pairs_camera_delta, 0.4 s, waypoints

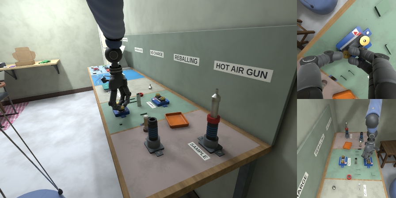R -141 41 787, 5 92 40, 36 -39 85, 12, tips 0 -20 159, 15 13 161, -15 16 161. Base. Camera 383, -6 -92 -39

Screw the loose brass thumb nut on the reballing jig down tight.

position x=+2 y=+0 z=+0 rotation rx=+2.3 ry=+39.1 rz=+16.9 grip=-12 thumb thumb_x=+0 thumb_y=+16 thumb_z=-9 index index_x=+0 index_y=-15 index_z=-9 middle middle_x=+0 middle_y=-15 middle_z=-9 | base forward=+0 left=+0 turn_left=+0.0
